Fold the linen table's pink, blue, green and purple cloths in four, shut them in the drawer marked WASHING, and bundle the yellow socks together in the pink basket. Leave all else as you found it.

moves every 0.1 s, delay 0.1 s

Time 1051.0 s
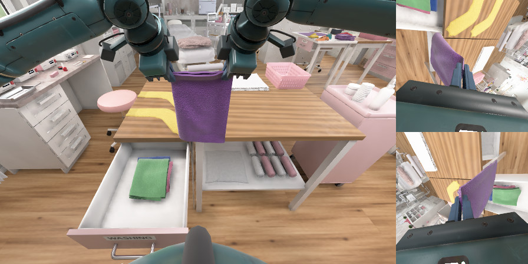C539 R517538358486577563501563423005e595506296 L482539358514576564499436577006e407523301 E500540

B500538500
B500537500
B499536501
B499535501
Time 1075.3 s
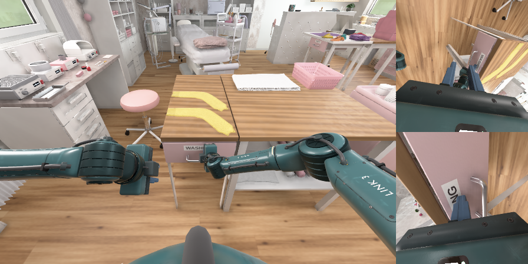C539 R507637382483552584501585447000e570563309 L469597321514585551500449586028e387550285 E500540

R502501508500501501500
R502500507
R502500507
R502500507
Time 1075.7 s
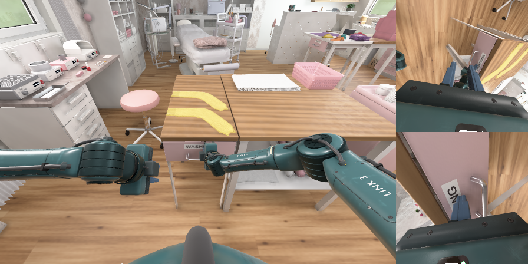C539 R507637384482552584500585447000e569563309 L469597321514585551500449586028e387550285 E500540

R502500508
R502500508
R502500507
R501500500500500500500
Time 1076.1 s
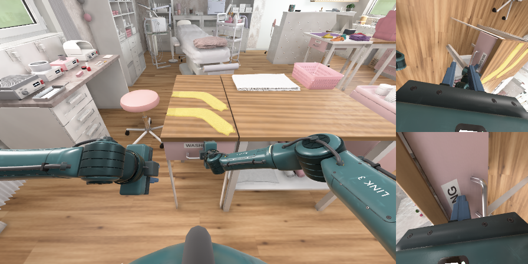C539 R507637386482552583500585447000e568563309 L469597322514585551500449586028e387550285 E500540

hold
hold
hold
hold
hold
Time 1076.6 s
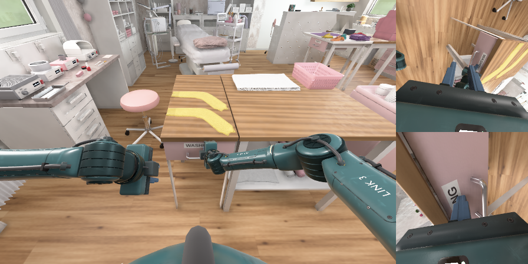C539 R507637386482552583500585447000e568563308 L469597321514585551500449586028e387550285 E500540

R502499495499501500540 L499498505500503502532
R502496490497501500540 L498496511500507504500
R503493484496500500540 L498494518501510506500
R504491481495499500540 L497493522501512508500
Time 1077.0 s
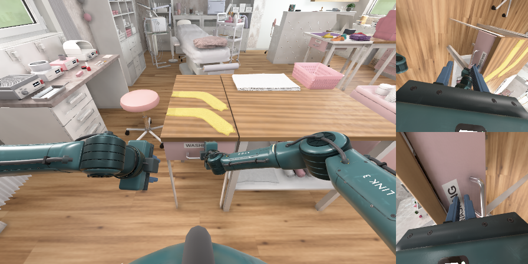C539 R508635382483555582500583444021e572561309 L468596326513586550510449585052e387548286 E500540

R504489480494499501539 L498493525501514508500
R504488482494499501500 L498494525501514508500
R505488485493499500500e513479501 L499495525501514508500
R506487487492497500500e513476501 L499496526501514509500
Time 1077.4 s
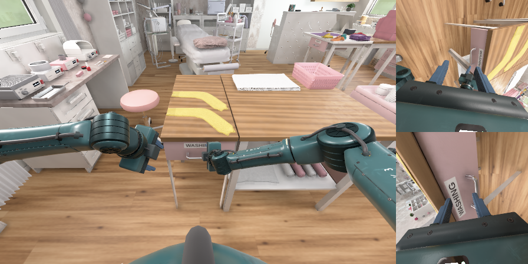C539 R510630374481562576500577437057e578554309 L467593336513587548534451580060e388545288 E500540

R507486490490495501500e515471500 L500498527501513509500
R508485491488493501500e515469499 L501498528501513508500
R509483492487492501500e515468497 L501498528501514508500
R510481492486492501500 L501498529501514509500
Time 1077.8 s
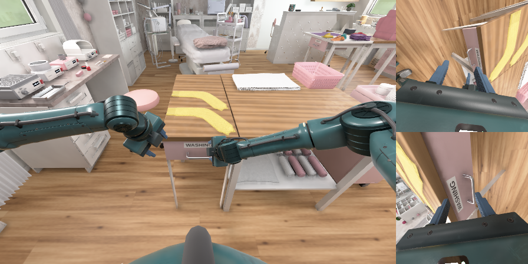C539 R514624369474573563506566425060e585541309 L467593348511588546555456571060e393542292 E500540

R511481493486492501500e514472494 L502498529501514509500
R511481493487491501500e514478493 L502500529501513508500
R511481494487491502500e512480493 L502499530501513508500
R511480495487492501500e512487493 L502498530501514508500
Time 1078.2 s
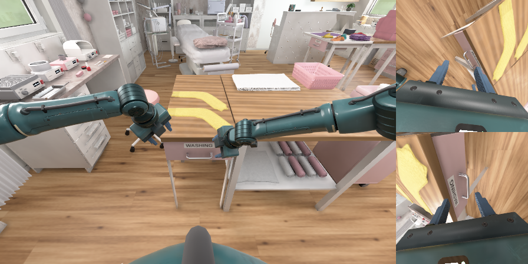C539 R519616367466583544515551415060e590530306 L468592361508589544573465558060e399540297 E500540

R510482496487492501500e512498494 L502499530501514508500
R510484496486491501500e511505495 L502501530501514509500
R509486496486491501500e506507498 L502501529501514509500
R508486496487490500500 L502502529501514508500
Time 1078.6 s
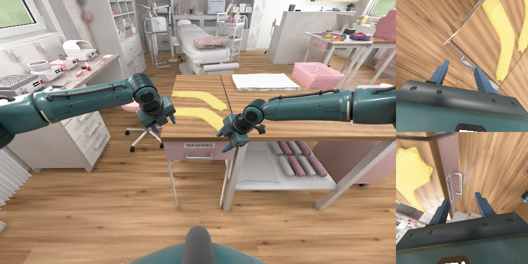C539 R523608365461589523526534410060e594531304 L468592374505590543588475541060e407539303 E500540

R507487497488490500500 L502503529502513508500
R507487498488490500500 L502505529502513508500
R508488498487491499500 L502505529501514508500
R507487498488491499500 L502506529501514508500
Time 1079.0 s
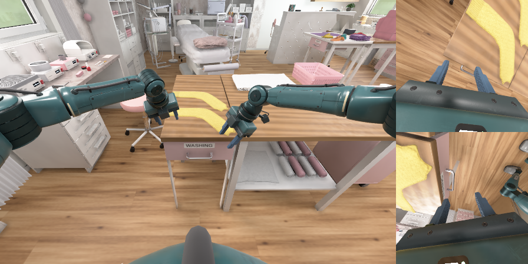C539 R526602364460592501539518410060e592533306 L469594386503590543597486522060e416540307 E500540

R507488498488491499500 L501507530501514509500
R507489499488491500500 L502508528501513508500
R505492499490492500500 L502506523501510506500
R503495499493495499500 L501504516501507505500
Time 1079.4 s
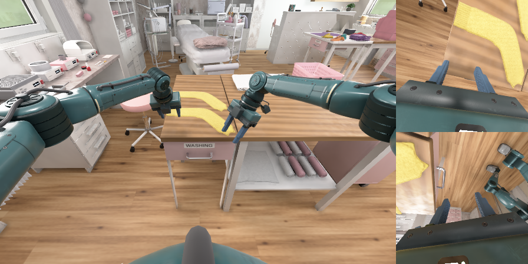C539 R529598364462590480551503414060e584535309 L469596398501590543600497504060e429542310 E500540

R501497499 L500502508501504503500
R501499500499499500500
L500500500501500500500
hold
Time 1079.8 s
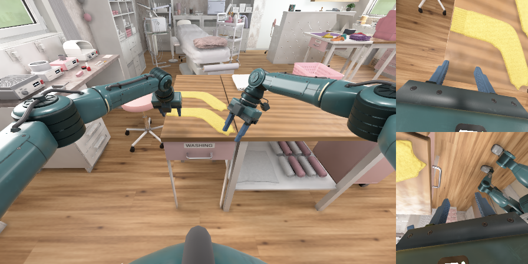C539 R529597364463590477553500415060e582536310 L469597400500590544600500500060e432542311 E500540

hold
L500500500
B505500500
B515500500
B527500500
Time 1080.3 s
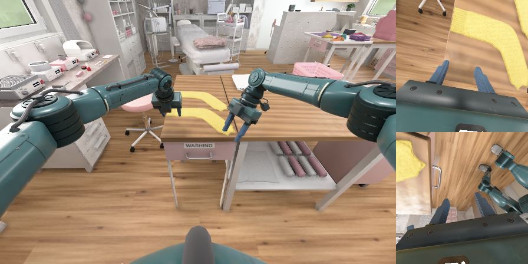C539 R529597364463590477553500415060e582536311 L469597400500590544600500500060e431542313 E500540

B537500500
B546500499
B553499499
B559499499
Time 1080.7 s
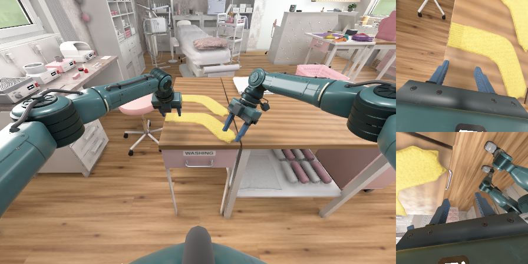C539 R529597364463590477553500415060e582536313 L469597400500590544600500500060e432542314 E500540

B564499500
B567500500
B568500500
B567500499
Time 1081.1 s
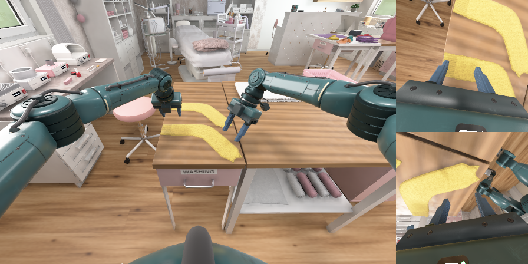C539 R529597364463590477553500415060e582536313 L469597400500590544600500500060e431542315 E500540

B565499499
B561499499
B554500500
B546500500
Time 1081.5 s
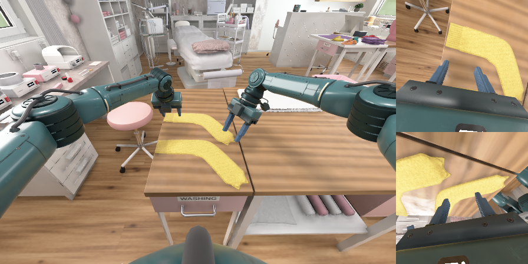C539 R529597364463590477553500415060e582536312 L469597400500590544600500500060e431542313 E500540

B538500500
B529500499
B518500499
hold
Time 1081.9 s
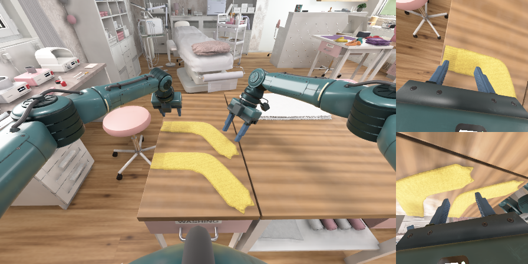C539 R529597364463590476553500415060e582536310 L469597400500590544600500500060e432542311 E500540

hold
hold
hold
hold
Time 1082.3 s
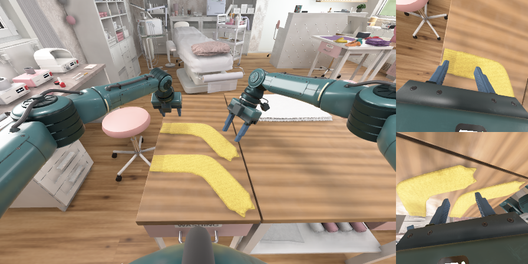C539 R529597364463590477553500415060e582536310 L469597400500590544600500500060e431542311 E500540

hold
hold
R499504500501500498500 L499504501
R499508500502500497500 L499508501
R498512500503500495500 L499512502499500500500
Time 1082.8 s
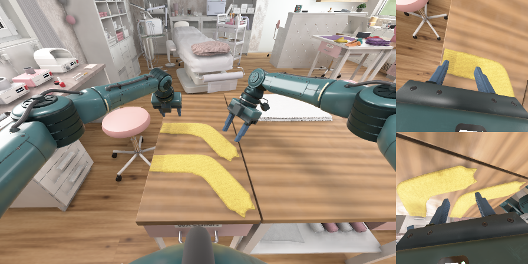C539 R529598364465591478553500415060e582536310 L469598400500590544600500500060e432543311 E500540

R499514501504500493500 L498514503
R498515500505499493500 L497515503499500500500
R498516501505499493500 L497516502
R498516501505500493500 L498516502499500500500
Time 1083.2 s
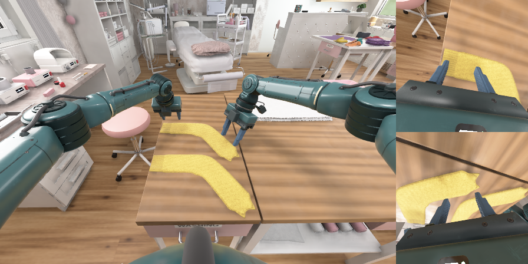C539 R528604364473595483553500415060e581536310 L468604401500591542600500500060e435547311 E500540

R497516500504500492500 L497516503
R497515500504500492500 L497516503499500500500
R497515500504500493500e492499502 L498515503
R499512500504500495500e495496501 L498511502
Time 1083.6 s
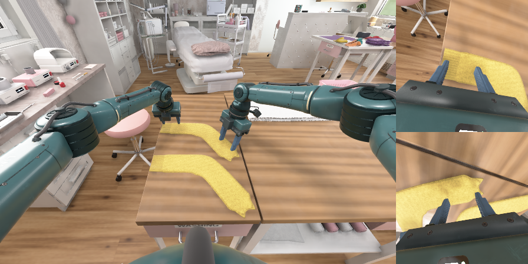C539 R527611364484598489553499415060e578536311 L467611402500591541600500500060e439550311 E500540

R499508501503500496500 L499508501
L499504501500499500500
R500502500
hold
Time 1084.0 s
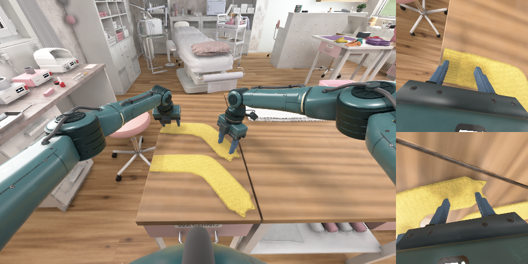C539 R527614364488599493553500415060e576535311 L467614403500591541600500501060e440552311 E500540

hold
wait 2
R500500499
hold
hold
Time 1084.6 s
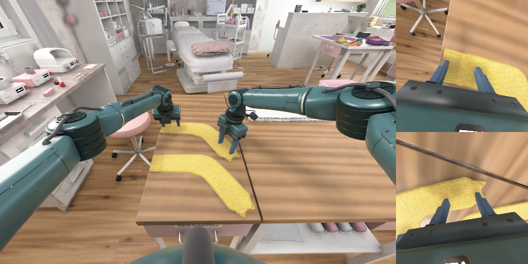C539 R527614364488599493553500415060e576535311 L466614403500591541600500501060e440551311 E500540

R500500500
hold
L500500499
R500501500
R500502500 L500501501
R500503500 L500502502
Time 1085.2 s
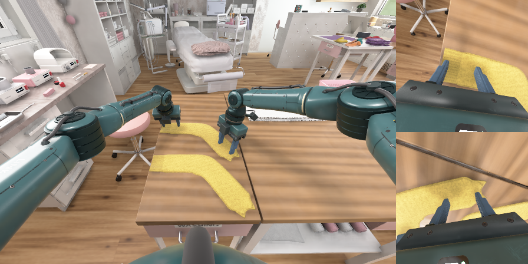C539 R527614364488599493553500415060e576536311 L466613403499591541600500501060e440552311 E500540

R500503500 L500503501
R499502500 L500503501
R499502500 L500503501
R500503500 L501503501
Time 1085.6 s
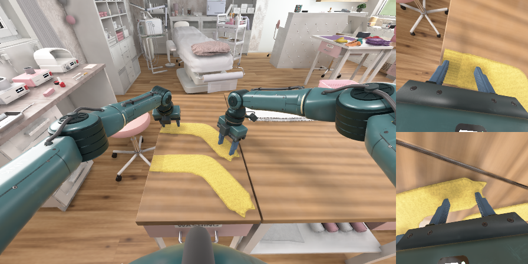C539 R527615364488599493553500415060e576536311 L466615403500591541600500501060e442552311 E500540

R500503499 L500503501
hold
R500501500
hold
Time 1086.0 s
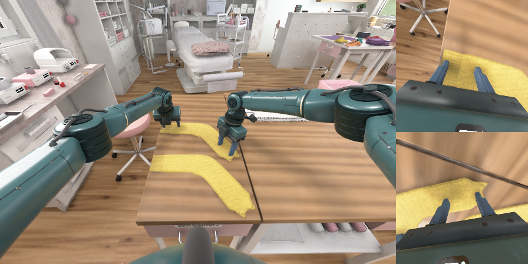C539 R527616364488599493553500415060e576537311 L466615404500591541600500501060e443553311 E500540

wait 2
L500501500
R500502500 L500502501
R499503500 L500503501
R499503500 L500503501
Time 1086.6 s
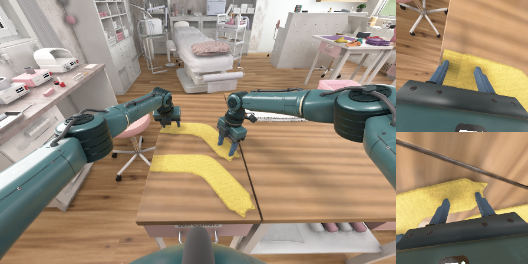C539 R527617364488599493553500415060e576537311 L466616404499591541600500501060e444553311 E500540

hold
R500504500
hold
L500504501
hold
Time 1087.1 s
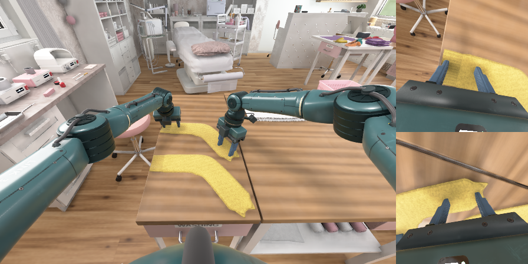C539 R527617364488599493553500415060e576537312 L466616404499591541600501501060e445553311 E500540

hold
R499503501500499500490 L501504500499500499490
R496503506500499500490 L508504500499501499490
R492504512499500500490 L515504500500501499490
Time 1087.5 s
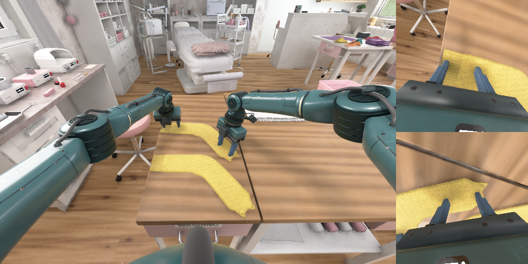C539 R526617365488599493554501416052e575538312 L466616404499591541600501501056e447553311 E500540

R492503512499500500490 L516504499500500499490
R494504508500500500490 L512504500500500499490
R496504506500500500490 L510504500499500499490
R497504505500500500490 L508504499499500499490
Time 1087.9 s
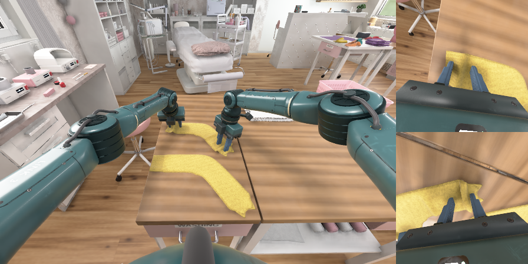C539 R524617369488599493554500416033e569540313 L472616404499591541600500500037e453553311 E500540

R498504504499500500490 L505504499499500499490
R498504502499500500490 L502504500500500500490
R499504500500500500490 L503504500500500500490
R500503499500500500492 L502504500499500499490
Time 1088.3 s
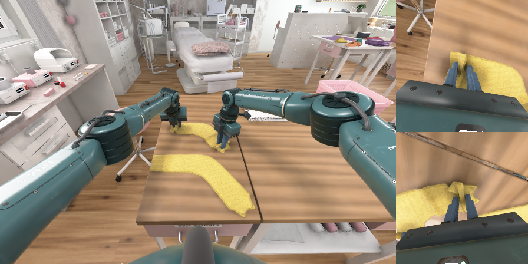C539 R523617370488599493553500415013e567541313 L473616404499591541600501500017e455553310 E500540

R501504499499500500495 L501504499499500499493
R500504500 L501503499500500500494
hold
hold
